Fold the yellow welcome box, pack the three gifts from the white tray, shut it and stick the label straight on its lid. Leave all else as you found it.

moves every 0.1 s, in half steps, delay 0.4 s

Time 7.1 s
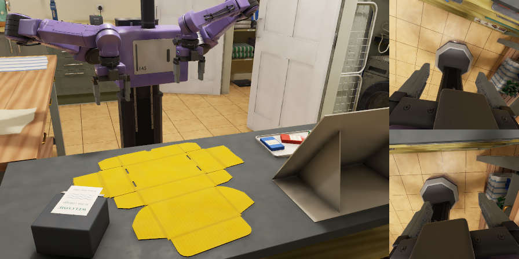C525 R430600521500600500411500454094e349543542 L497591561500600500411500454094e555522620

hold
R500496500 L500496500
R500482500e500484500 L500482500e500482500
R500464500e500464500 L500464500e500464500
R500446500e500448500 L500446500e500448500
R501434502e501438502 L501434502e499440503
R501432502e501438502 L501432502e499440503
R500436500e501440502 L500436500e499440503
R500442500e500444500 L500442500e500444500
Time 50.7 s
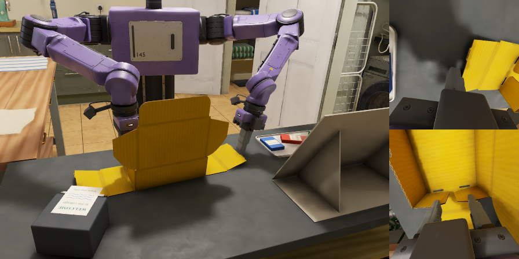C525 R456614446501600498542498409054e388539490 L541627486478597489412476459000e589534556

L485512485498502505500
L481504485497500511500
L473494483492500523500
L472478481487500532500
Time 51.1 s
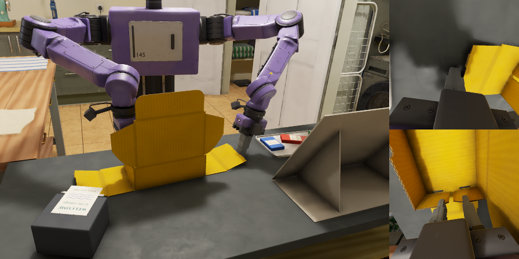C525 R456616446501600497542496409033e387539491 L541631484478597490411476462000e587535553

L468458478485500535500
R499526498 L461440478485500535500e521518543
L446428470487500534500
L435422467487500532535
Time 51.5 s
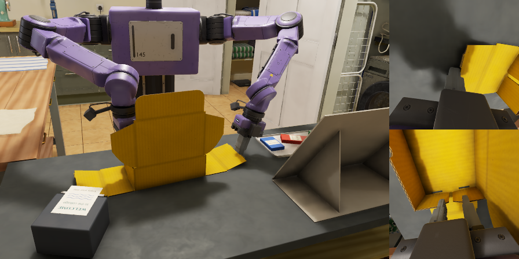C525 R457616446502600495542495409033e387539491 L539631482471595488413469463000e587536552

L432430466489500526500
L432448466490500524540
L428474466492500520538
L421494463493500517500
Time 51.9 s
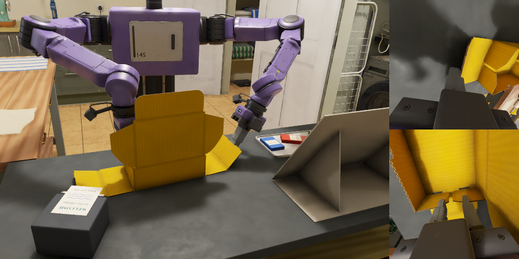C525 R457616446502600495542495409033e387539491 L532621479453586480421449466000e590539559

L412508458496500514500e475516445
Re504512498 L403514454496502509500e462510429
L401520455499500503500e454502422
L407524457503502494500e441488416
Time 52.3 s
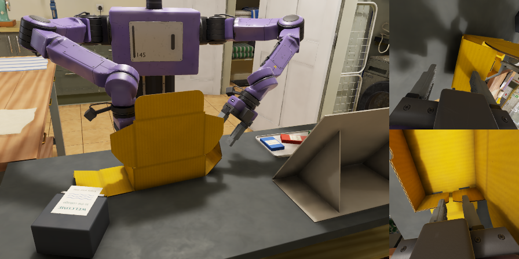C525 R457616446502600495542495409033e387539491 L521612475443578475428438469070e590539557

L428530468513502473500e422456408
L454536477522502452495e402434405
L479542486528500433500
L498548492532498424485
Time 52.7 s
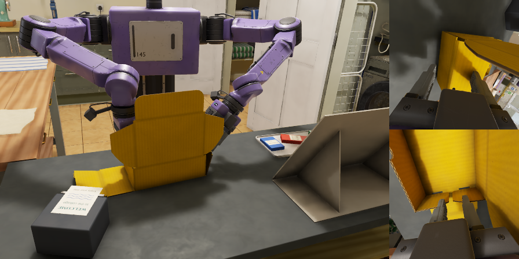C525 R457616446502600495542495409033e387539491 L506614468439575473431433471071e584540547

L509554495530500425500
L512556496527500431490
L522550495514500445490e402488457
L525548491498498458490e430492474
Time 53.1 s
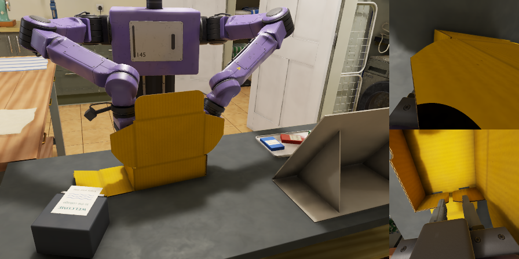C525 R457616446502600495542494409033e387540491 L499618466460590484417457465058e571531532

L532534483470498466500e446468492
L531522472450498470490e433442502
L528508467440500473493e418430508
L523498467445500477496e409438508
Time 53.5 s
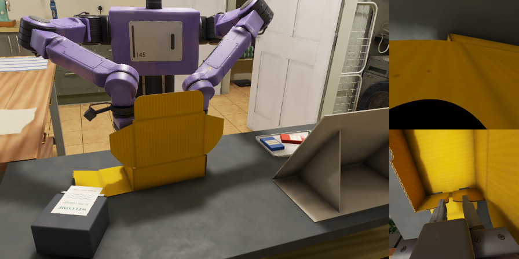C525 R457616446502600495542494409033e387540491 L501626466498600496408496461036e547524520

L516498475462500484500
hold
L508500489494500497497
L507500492499500498476
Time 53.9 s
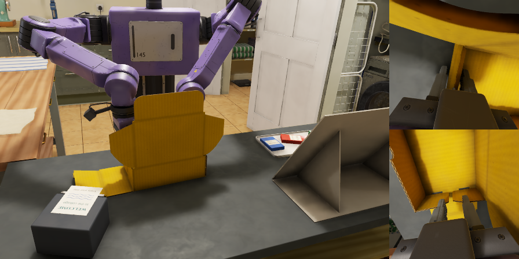C525 R457616446502600495542494409033e387540491 L505629463512595471408500461029e539517520

hold
L502502490
hold
hold
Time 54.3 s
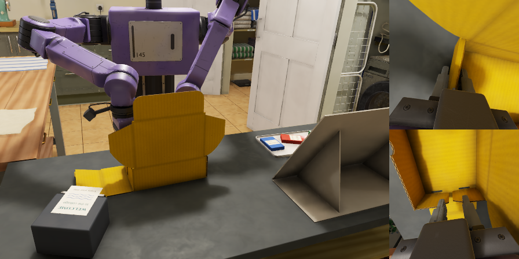C525 R456616446502600495542494409033e387539491 L507628461516590460408499461017e531512521

hold
hold
L500500491499496498510
L500500491499496498508
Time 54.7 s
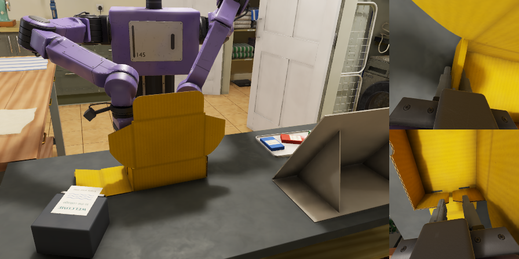C525 R456616446502600495542494409033e387539491 L507628461516590460408500462015e531512521

hold
hold
L503504494503500501500
L504508495509500504500
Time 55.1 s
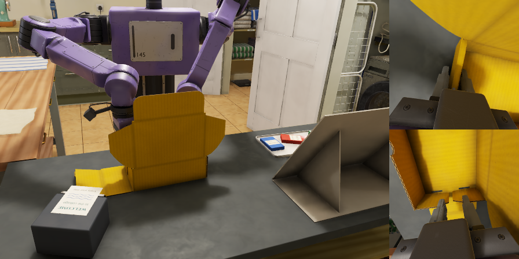C525 R457616446502600495541494409033e387539491 L507628461516590460408500462025e531512521

L504508495514500506500
L504508495
hold
hold
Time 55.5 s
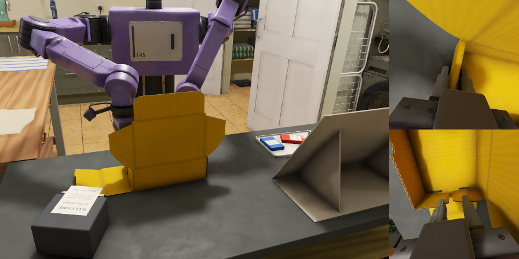C525 R457616446502600495542494409033e387539491 L507628461517590460408500461023e530512521

hold
L503506496500500500477
hold
hold
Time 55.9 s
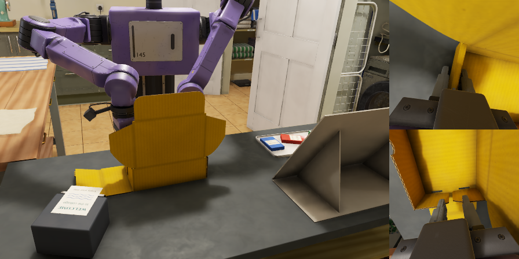C525 R457616446502600495542494409033e387539491 L507629461515593465408500461023e534514521

L502504495502498499500
hold
hold
hold
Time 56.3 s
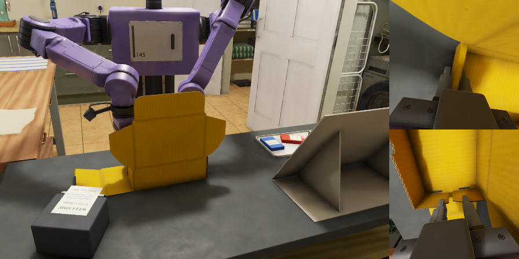C525 R457616446502600495542494409033e387539491 L507629461514593465408499462016e534514521

hold
hold
L500504496502496499510
L500504496500496500508
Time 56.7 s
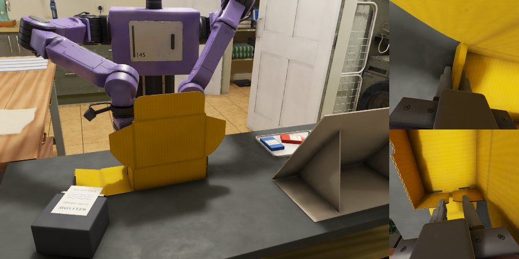C525 R457616446502600495542494409033e387539491 L507629461514593465408500462015e534514521

hold
hold
L503504496502500499500
hold
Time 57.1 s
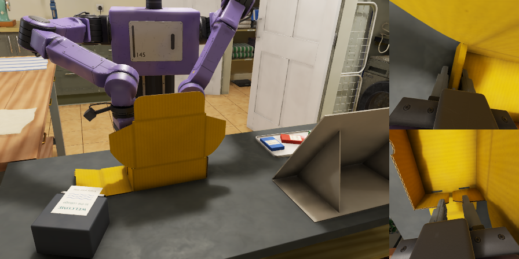C525 R457616446502600495542494409033e387539491 L507629461514593465408500461025e534514521

L503506496
hold
L503506496500500500477
hold
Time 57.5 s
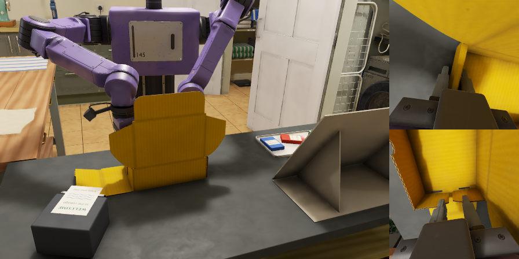C525 R457616446502600495542494409033e387539491 L507629461515593465408500461023e534514521

hold
hold
hold
hold
hold
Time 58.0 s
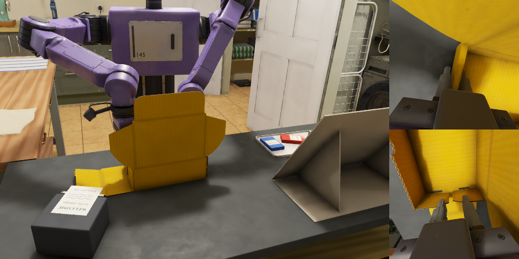C525 R457616446502600495542494409033e387539491 L507629461514593465408499461015e534514521

hold
hold
hold
hold
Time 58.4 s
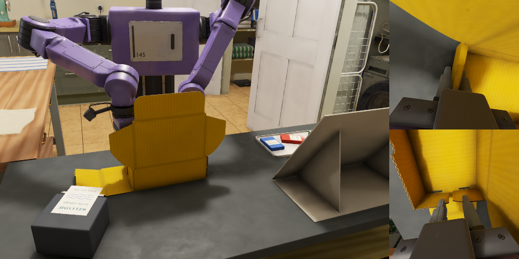C525 R457616446502600495542494409033e387539491 L507629461514593465408500462015e534514521

hold
L504496482478502489506
L510488472459506479500e420476504
L513484468446508467500e400480504
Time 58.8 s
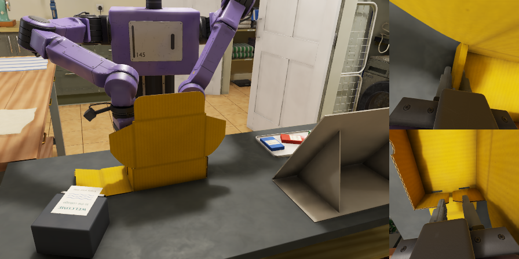C525 R457616446502600495542494409033e387539491 L507629461514593465407500462014e534514521

L508486473452506465506e426502497
L506500481467502472500e459520490
L504514486481500481500e483532484
L501528488e492534484
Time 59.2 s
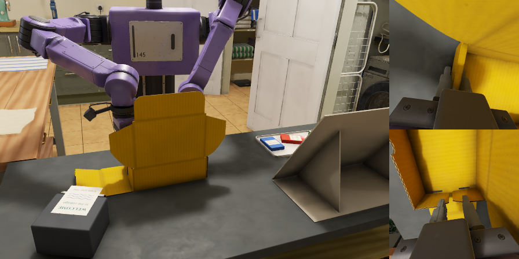C525 R457616446502600495542494409033e387540491 L508628459518587455407501464015e526511521

L501536488
L501542488
L501546488
L501548488494500494500
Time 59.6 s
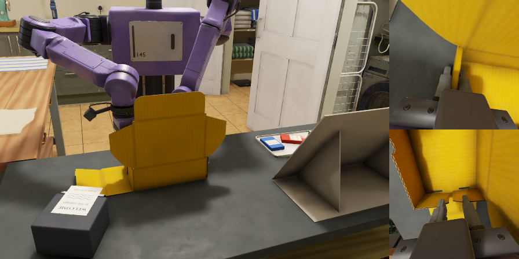C525 R457616446502600494542494409033e387540491 L509626457527577442406507465016e523512521

hold
hold
hold
L501546488494500494510
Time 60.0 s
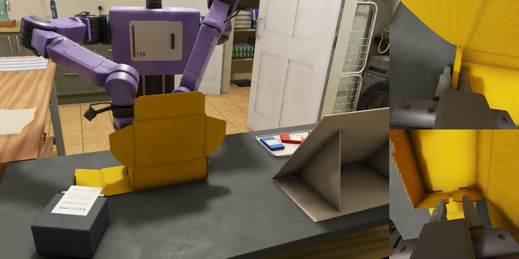C525 R457616446502600494542493409034e387540491 L509626457528576441406507465016e523513520

L501546488494500494505
hold
hold
hold
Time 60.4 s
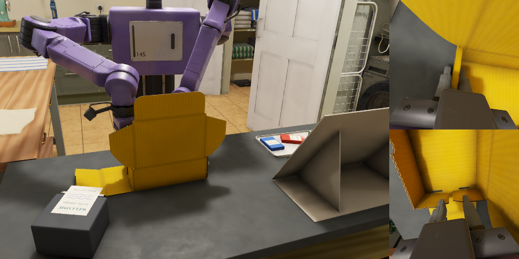C525 R457616446502600494542494409034e387540491 L509626457527576442406507465016e523513520

L502542487490496494500
L501542486488496495500
hold
hold
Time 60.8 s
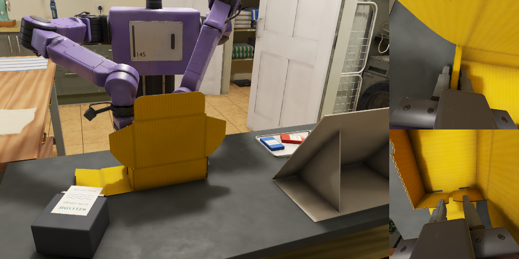C525 R457616446502600494542494409034e387540491 L509627457525578443406506467021e524513520

hold
L505528488492498489479
L505514488
L505508488491498487500
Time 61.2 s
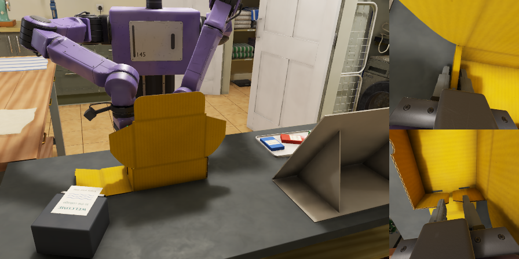C525 R457616446502600494542494409034e387540491 L509627457524578442406505467021e524513520

L503506489
L503504489
hold
L503510489
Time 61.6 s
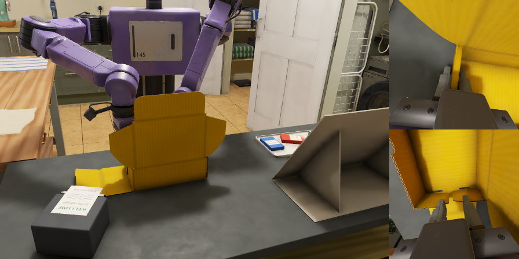C525 R457616446502600495542494409034e387540491 L509627457525578443406505467016e524513520

L503514489
R497526499503498501500 L504520486
L504528486
L506534486
L506538486
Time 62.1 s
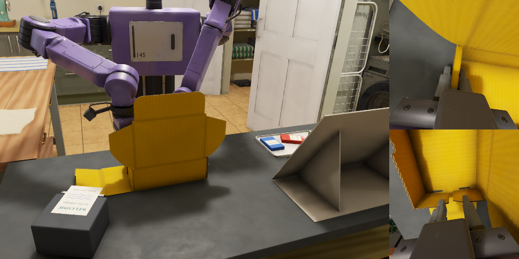C525 R457616446502600495541495409034e387540491 L509627457525578443406505467016e524513520

hold
hold
hold
L504526486487500498510
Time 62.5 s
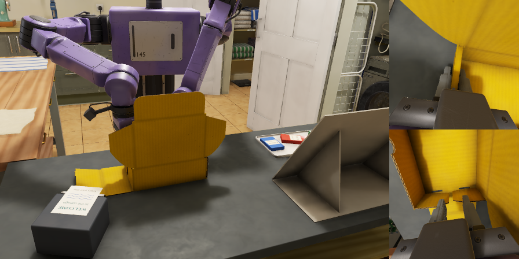C525 R457616446502600494542494409034e387540491 L509627457525578442406505466016e524513520

L500514487485500506508
L501504488485500506500
L502496490
L502494492
L502496492
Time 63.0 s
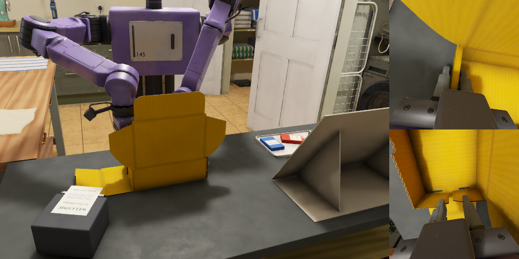C525 R457616446502600494542494409034e387540491 L509627457524578442406504466026e524513520

hold
hold
L500504496
L500504496
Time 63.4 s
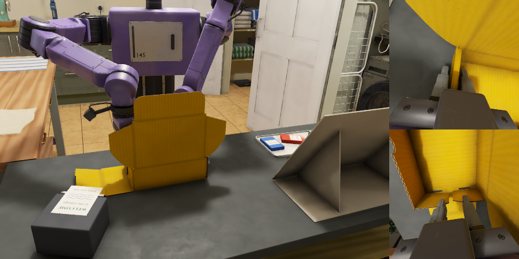C525 R457616446502600495542494409033e386540491 L508625457522576439406500466024e526512521

hold
hold
L502514499515498499500
L501520502530498497476
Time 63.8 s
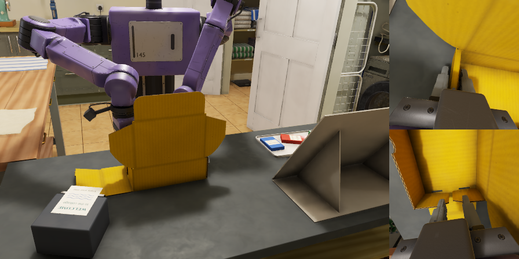C525 R457616446502600495542494409033e387540491 L509625456522575437406500466024e526512521

L503520501533498494500
L502514499522500490500
L501510497513500491500
hold
hold
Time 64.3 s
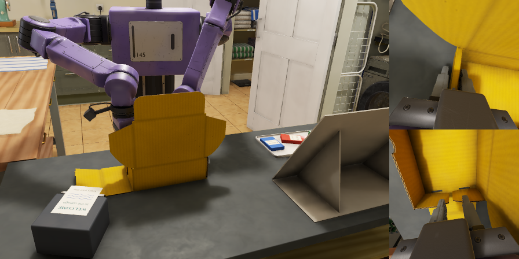C525 R457616446502600495542494410033e387540491 L509626457524580444406504466015e525511521

hold
hold
L503506496504498495508
L505504497500498496510
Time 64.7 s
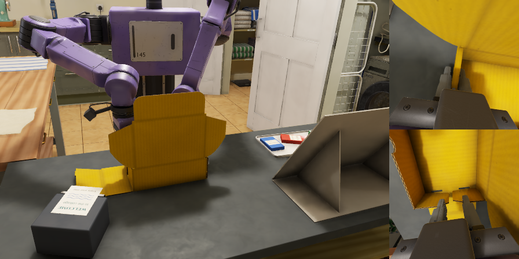C525 R457616446502600494542494409033e387540491 L509626457525581448406508467015e522511521

L509502495493500495505
L512500496486500496500
L512502496484502495500e501506497
L509508495484502495500e507514492
L506518494488502495500e517522489
L506526494e516528487
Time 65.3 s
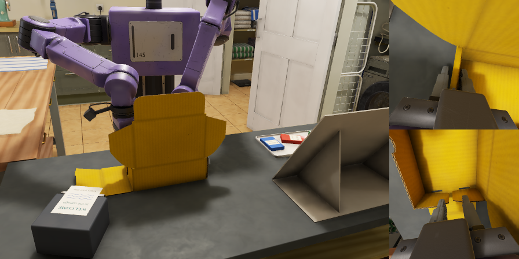C525 R457616446502600495542494410033e387540491 L509626457527580447406509466021e522511521

L506534494e510532485
L505540493497502495500e499534485
L507544492498502492500
L509548491
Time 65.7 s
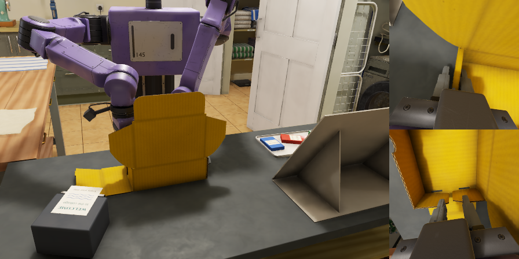C525 R457616446503600495542494410033e387540491 L510626457529575441406509466021e523512520

L509548491495500491500
R500526500 L510548490
hold
L510546488
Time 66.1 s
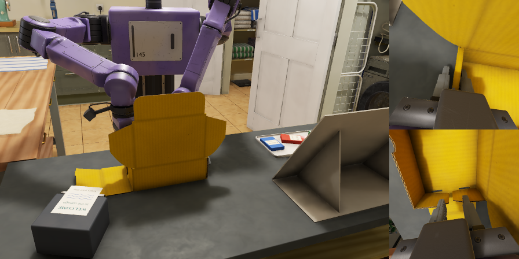C525 R457616446503600494542494410034e387540491 L510627457529576442406510466021e524514520

hold
hold
R505506502 L504530486487500500479
R505488502 L499516485482500509500
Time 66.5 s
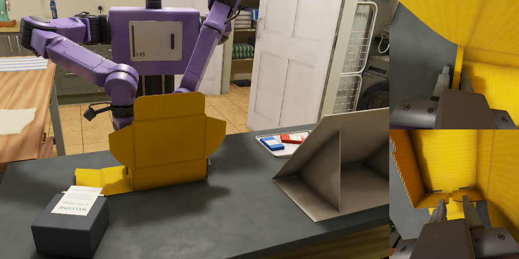C525 R457616446503600494542493410034e387540491 L510627457528577443406510467021e524514520

R496470500 L496506484482500512500
R478456496 L498500488481498508500
R458458489e463484511 L501498488
R441472484502506499500e456494512
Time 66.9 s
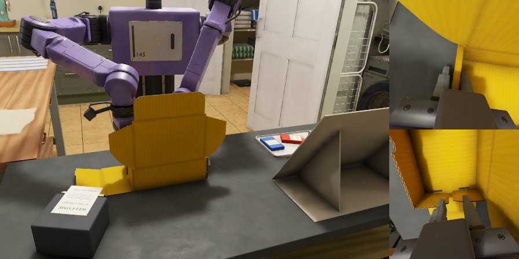C525 R456616446502600494542493410034e387540491 L510627457527578444406509467019e525514520

R435486480505526497500 L502508490
R433496477510552497465 L502514490
R435502476513572495500 L502518492
R435506476515582494500
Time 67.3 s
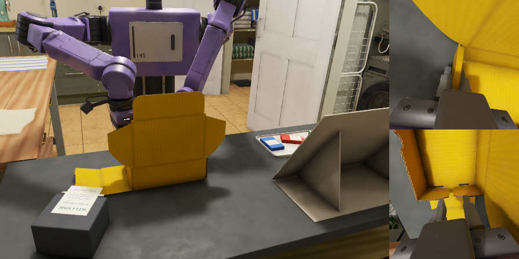C525 R454610446502600496542495409035e384536492 L508627456520578440405500467014e528513521

R437510475517584493500e472504511
R434512474517584493500
R437516475517582493500
R437520475515582494500
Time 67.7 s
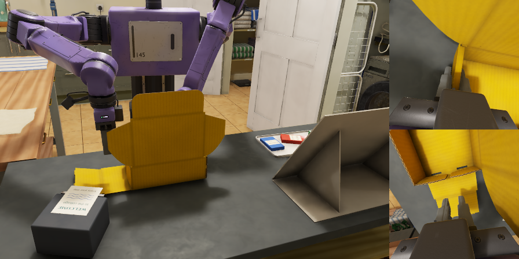C525 R443608443503600499521498402003e378535494 L508627456521577440405500468014e528513520

R439524476515582494500
R442530476515582494500e476510510
R448538478515584494500e480518506
R453548480515584494500e482524505
